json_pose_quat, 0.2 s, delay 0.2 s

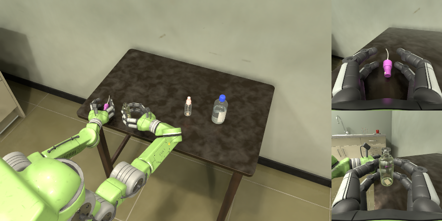R 643 -38 98, 22 97 -5, 97 -23 0, 27, tips 18 -22 146, 18 21 146, -18 21 146, -18 -22 146. L 696 124 31, 94 28 -18, 28 -96 0, 42, tips 19 29 147, 18 -29 147, -18 -27 146, -18 27 146. Camera -89 -538 1074, 61 26 -74, 39 -92 0
{"right": {"position": [0.643, -0.038, 0.098], "rotation": [0.427, -0.568, -0.453, -0.539], "gripper": 0.027, "thumb": [0.018, -0.022, 0.146], "index": [0.018, 0.021, 0.146], "middle": [-0.018, 0.021, 0.146], "ring": [-0.018, -0.022, 0.146]}, "left": {"position": [0.696, 0.124, 0.031], "rotation": [0.092, -0.760, -0.109, -0.635], "gripper": 0.042, "thumb": [0.019, 0.029, 0.147], "index": [0.018, -0.029, 0.147], "middle": [-0.018, -0.027, 0.146], "ring": [-0.018, 0.027, 0.146]}}

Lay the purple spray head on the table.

{"right": {"position": [0.663, -0.098, 0.091], "rotation": [0.360, -0.618, -0.381, -0.586], "gripper": 0.012, "thumb": [0.018, 0.002, 0.135], "index": [0.019, -0.012, 0.130], "middle": [-0.017, -0.011, 0.130], "ring": [-0.017, 0.012, 0.130]}, "left": {"position": [0.678, 0.118, 0.072], "rotation": [0.092, -0.759, -0.109, -0.635], "gripper": 0.043, "index": [0.018, -0.030, 0.146], "middle": [-0.018, -0.029, 0.147], "ring": [-0.018, 0.028, 0.146]}}
